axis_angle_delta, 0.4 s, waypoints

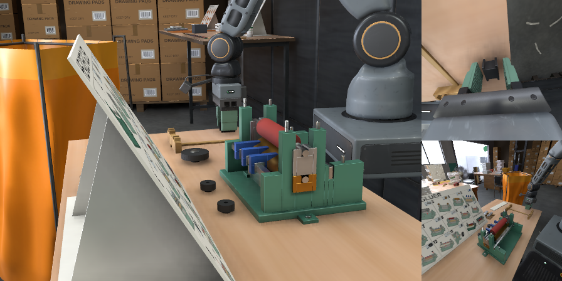R 383 -154 20, 0 1 -100, 12 -99 -1, 42. Base. Camera 490 1069 297, -5 -97 -25, -100 6 -3

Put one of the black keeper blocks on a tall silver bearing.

position: 0.0 0.0 0.0; rotation: 0.56 0.41 -0.72 0.8; gripper: 1.3
base: 0.0 0.0 -0.1
